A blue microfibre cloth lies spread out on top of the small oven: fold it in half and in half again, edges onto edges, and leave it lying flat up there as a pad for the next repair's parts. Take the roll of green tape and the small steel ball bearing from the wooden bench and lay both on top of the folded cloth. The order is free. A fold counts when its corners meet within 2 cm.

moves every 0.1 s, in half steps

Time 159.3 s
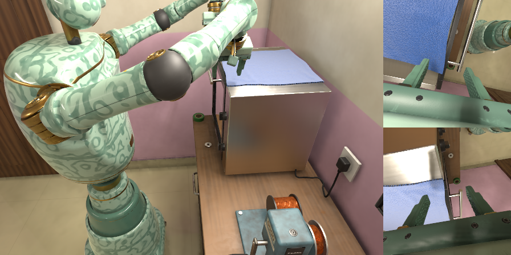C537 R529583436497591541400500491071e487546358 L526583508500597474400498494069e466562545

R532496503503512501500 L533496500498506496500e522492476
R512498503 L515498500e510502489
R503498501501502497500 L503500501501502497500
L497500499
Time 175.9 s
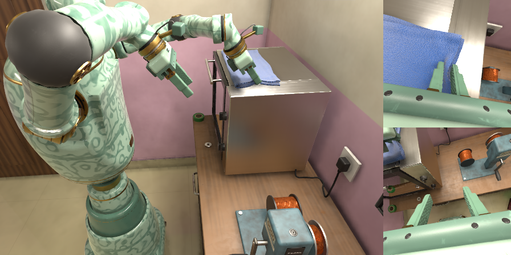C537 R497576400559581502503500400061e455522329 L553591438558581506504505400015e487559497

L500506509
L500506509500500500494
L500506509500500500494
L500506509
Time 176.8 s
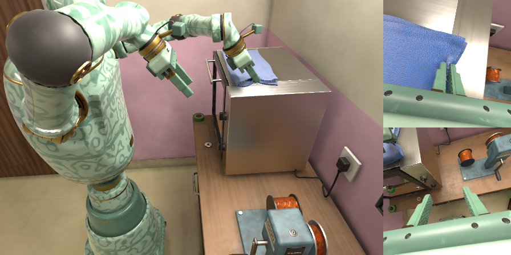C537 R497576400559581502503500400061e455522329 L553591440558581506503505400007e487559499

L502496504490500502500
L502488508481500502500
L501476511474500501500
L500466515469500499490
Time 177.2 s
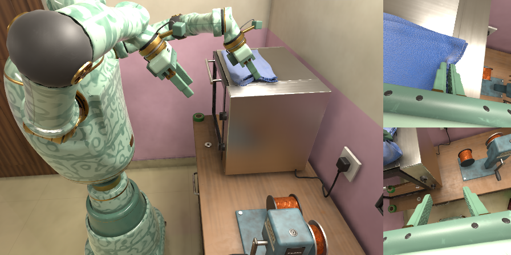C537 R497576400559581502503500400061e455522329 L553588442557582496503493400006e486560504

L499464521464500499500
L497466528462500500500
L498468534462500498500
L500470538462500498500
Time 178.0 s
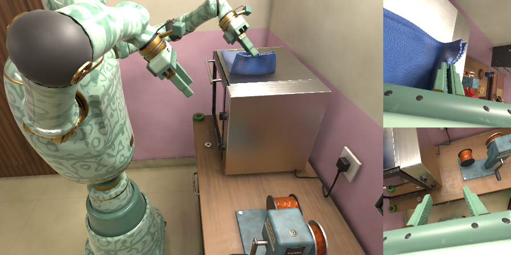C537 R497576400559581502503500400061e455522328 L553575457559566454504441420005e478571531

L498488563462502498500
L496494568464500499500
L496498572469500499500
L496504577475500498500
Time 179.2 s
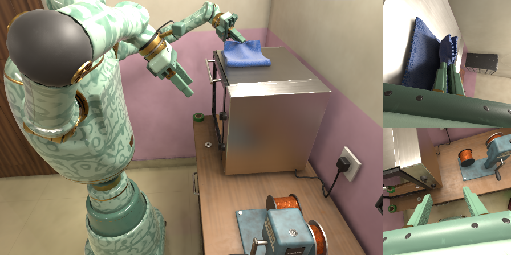C537 R497576400559581502503500400061e455522329 L552579501560541431502413450005e456587554

hold
hold
hold
hold
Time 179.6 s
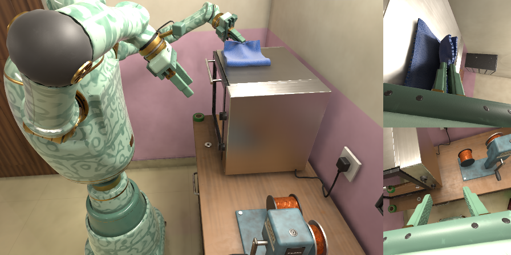C537 R497576400559581502503500400061e455522329 L552579502560541431502413450005e455587554

hold
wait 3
L500500504
L498502510498500501500
L498504519496500500500
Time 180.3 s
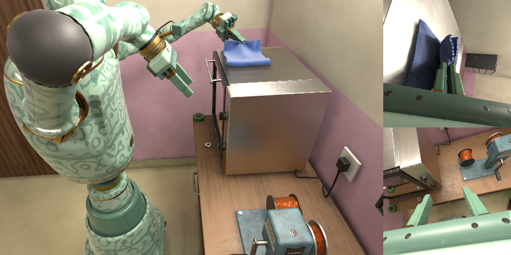C537 R497576400559581502503500400061e455522329 L552579503559541431502413451005e455587555

L499504522
L499504518496500500500
L499502512497500499531
L498502505
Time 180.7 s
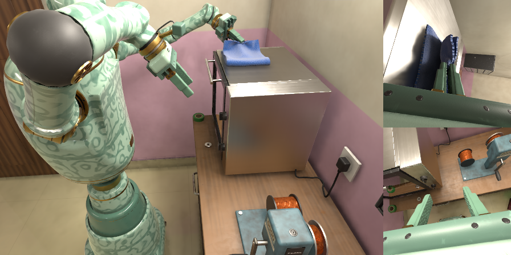C537 R497576400559581502503500400061e455522329 L552580507560539430502412453017e454588555

L499500503
hold
hold
hold
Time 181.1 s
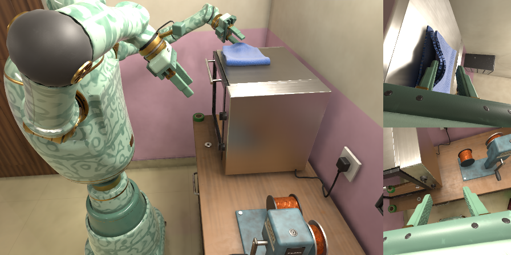C537 R497576400559581502503500400061e455522329 L552580507560539430502412453036e454589555

L497492503502500499500
L495484509504500500500
L492474517509500500500
L487464524513500500500
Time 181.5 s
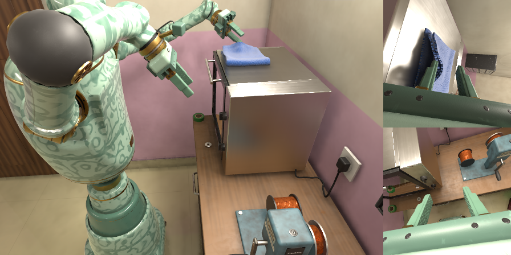C537 R497576400559581501503500400061e455522329 L551576510560542432502414449036e454586556

L473462522519500502500
L457468511523502502505
L435482493530502504500
L417496479533502505506
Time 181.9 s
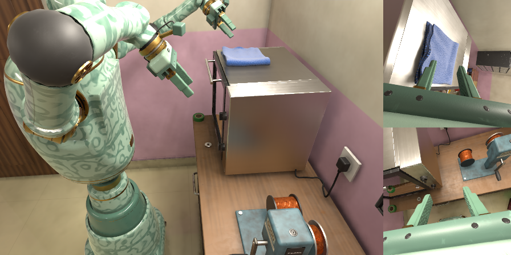C537 R497576400559581501503500400061e455522329 L539571511558556441503426433046e450580559

L407502470534502506500
L403506468535504508505
L401508467535504508500
L401508467534504506504
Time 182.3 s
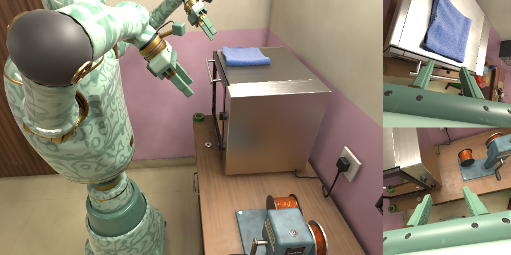C537 R497576400559581501503500400061e455522329 L519572504555571456505445416055e442574563

L404510465534504506500
L413518465534504506500
L431534466530504508500
L453552465526504508500
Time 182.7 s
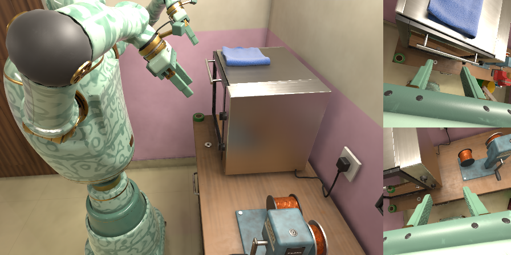C537 R497576400559581501502500400061e455522329 L502578497551582473505467406055e440570564

L473574462520502506500
L491588462518502505500
L498594463517502503500
L500596462517502503500
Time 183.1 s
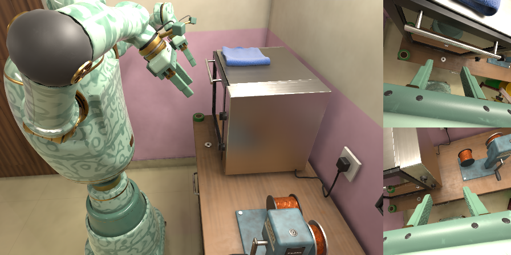C537 R497576400559581501503500400061e455522329 L500597489548586485504480402055e446573561

L500596462514502502500
L500594462514502502500
L498594463517502503500
L499596465516502501500
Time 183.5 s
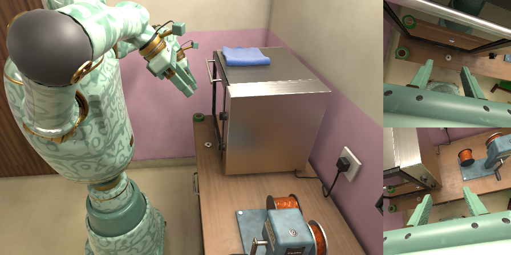C537 R497576400559581501502500400061e455522329 L500618481546588494503492400055e457581554

L502596466513500500500
L503596468512500501500
L505596473509500500500
L510598478505500497500
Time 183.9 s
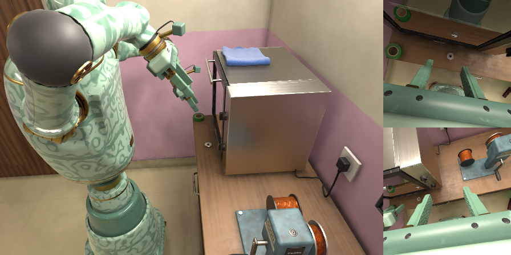C537 R497576400559581501502500400061e455522329 L501640474546589501503500400055e465593545

L512600483502500495500
L514602487
L514602487500502496500
L514598487499502494500
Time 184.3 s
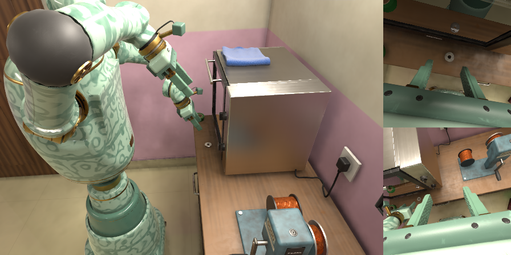C537 R497576400559581501503500400061e455522329 L504662470549587502503501400055e463607541

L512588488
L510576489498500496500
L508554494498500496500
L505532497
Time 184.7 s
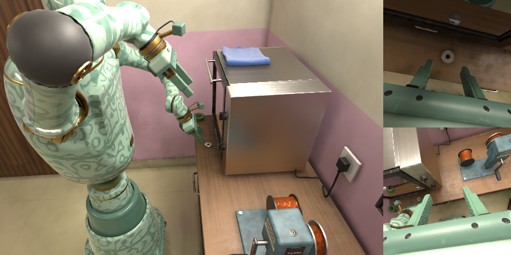C537 R497576400559581502503500400061e455522329 L506676468551586501502500400055e460616537

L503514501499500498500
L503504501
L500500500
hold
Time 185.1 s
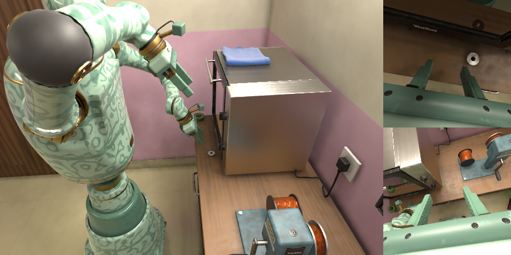C537 R497576400559581502503500400061e455522329 L506677468551586501503500400055e460617536

hold
L501500493
L503500483
L505498469
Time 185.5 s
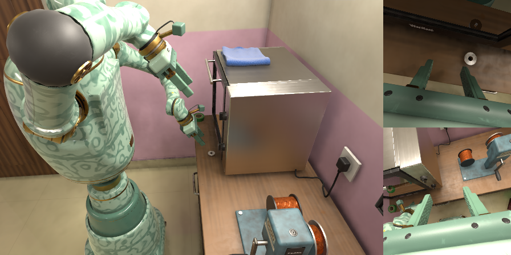C537 R497576400559581501503500400061e455522329 L507678466551586501503500400055e461617535

L508498456
L510500451502500499500
L513502452e525508453
L516506464
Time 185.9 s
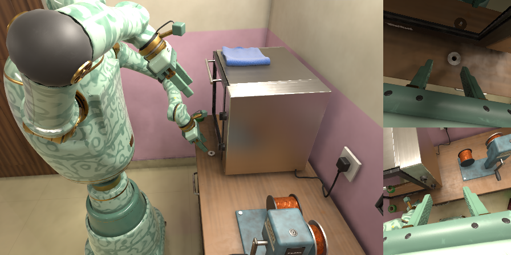C537 R497576400559581501502500400061e455522329 L510678456551586502503500400055e465620526

L519512478
L520520491
L521524497
L518526501
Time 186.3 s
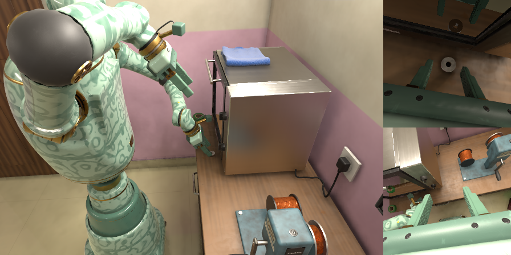C537 R497576400559581501503500400061e455522329 L514683454551586502503501400055e467621521

L516524501
L512518501
L505512502
hold
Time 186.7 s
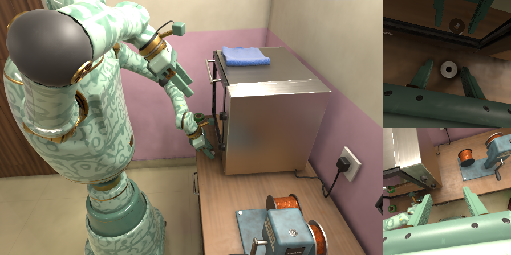C537 R497576400559581502503500400061e455522329 L516687454551586502503500400055e467622520

L500500500
hold
L500498500500500500462
hold
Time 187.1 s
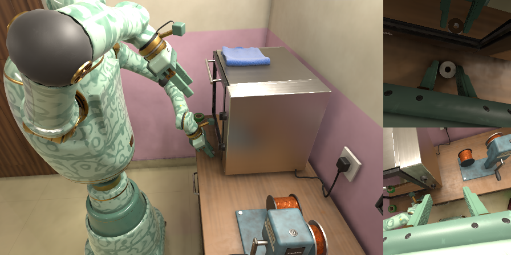C537 R497576400559581502503500400061e455522329 L516687454551586502502500400029e467622520

hold
hold
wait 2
L499490498
L499480498
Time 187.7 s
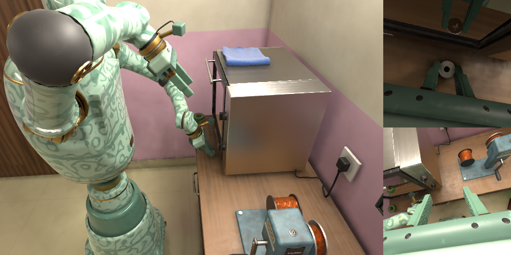C537 R497576400559581502503500400061e455522329 L516685454551586502502500400029e467622520

L500460500
L498442501e514478511
L494428501e515470513
L488418503e513470514
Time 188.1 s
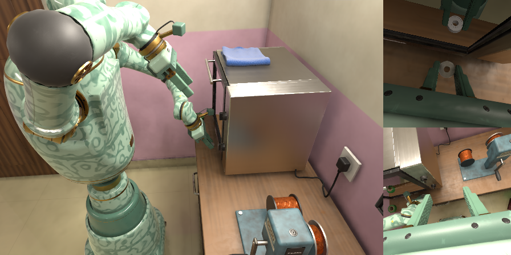C537 R497576400559581502503500400061e455522329 L515672454552586501502500400029e469618522

L478410506e514468516
L470406507e514466516
L464404508e516462515
L460404508500498500500e518456511
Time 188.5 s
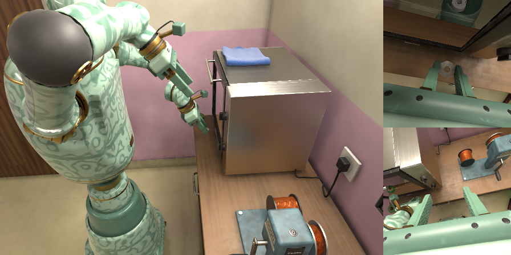C537 R497576400559581502503500400061e455522329 L509652456552586501502500400029e472610526

L459404510
L462402513
L470402516
L478400519
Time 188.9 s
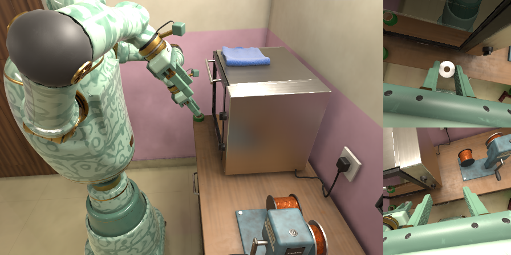C537 R497576400559581502503500400061e455522329 L501631459552585501503500400029e476597529

L488398521
L493398523
L497396526e494414520
L497396526e487420524
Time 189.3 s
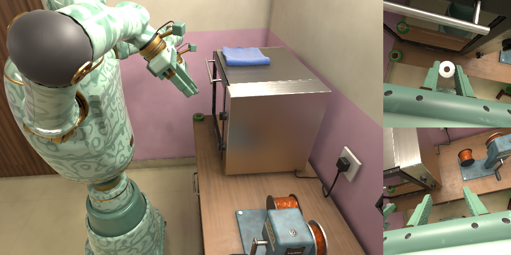C537 R497576400559581502503500400061e455522329 L500609464552586501503500400029e477577533

L497396526e481420522
L498396525e478424519
L504400527e475432518
L512408525e475446518
